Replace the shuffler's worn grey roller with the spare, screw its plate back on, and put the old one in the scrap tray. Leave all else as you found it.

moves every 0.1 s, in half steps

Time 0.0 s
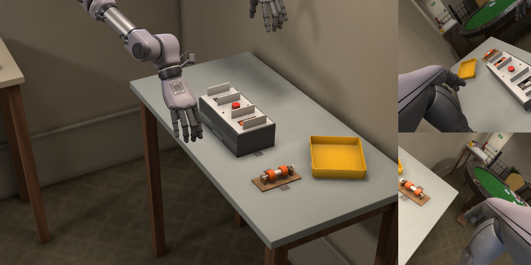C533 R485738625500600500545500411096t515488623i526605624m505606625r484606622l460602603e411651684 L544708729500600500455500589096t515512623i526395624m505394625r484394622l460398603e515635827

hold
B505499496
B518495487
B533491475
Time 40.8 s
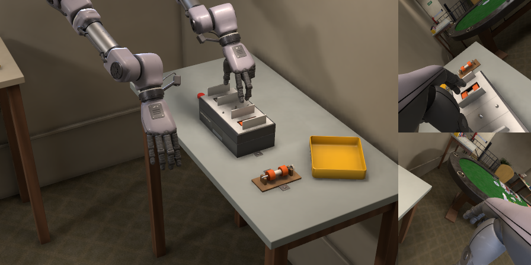C533 R473738595500600500535500406096t515488623i526605624m505606625r484606622l460602603e406651662 L521741678500600500454500589096t515512623i526396625m505400625r489460566l473462560e472677770

hold
L500510500t500499500m500498500
L500530500500502500500
L500546500t500497501i500503501m500503500
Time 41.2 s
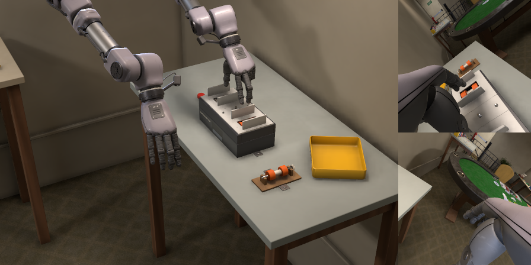C533 R473738595500600500535500406096t515488623i526605624m505606625r484606622l460602603e406651662 L521744678500600500455500589096t515511623i526396625m505394625r489460566l473462560e472677769

L500548500t500495501i499506500m500506500
L500536500t500492501i499509500m500509500
L500518500i500500499m500505500
Li500496500m500505500
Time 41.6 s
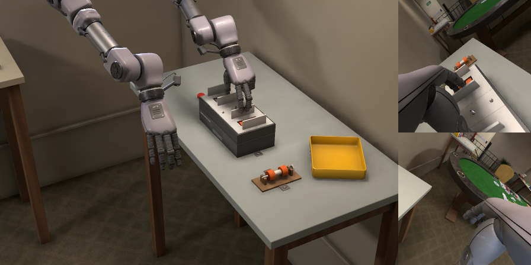C533 R473738595500600500535500406096t515488623i526605624m505606625r484606622l460602603e406651662 L521751678500600500455500589090t515506624i525401625m505401625r489460566l473462560e472678767

Lt500494501i500504501m500502500
Lt500486502i499511501m500507500r500499498l500500498
L499494502t501478502i499515501m500511500r500500497
L499478502t501476502m500513500r500500497l500500497
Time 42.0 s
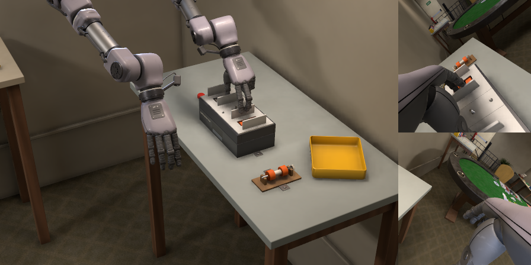C533 R473738595500600500535500406096t515488623i526605624m505606625r484606622l460602603e406651662 L521751678500600500455500589087t515504624i525402625m505401625r489460564l473462558e472678767

L506460502r500500497
L515446506i499513502r500500497l500500498
L538448518r500500497l500500498
L571462537r500499497l500500498
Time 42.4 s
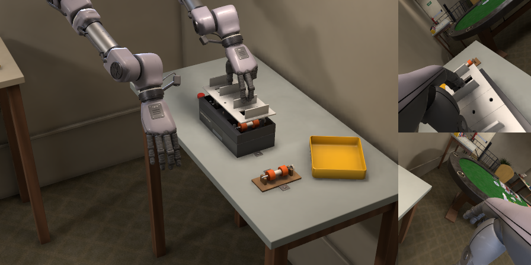C533 R473738595500600500535500406096t515488623i526605624m505606625r484606622l460602603e406651662 L524742680500600500455500589087t514504624i525402625m505402625r489460560l473462555e476676772

L600486551
L612514558r500499498l500499498
L607540554
L600566551r500499498l500499498
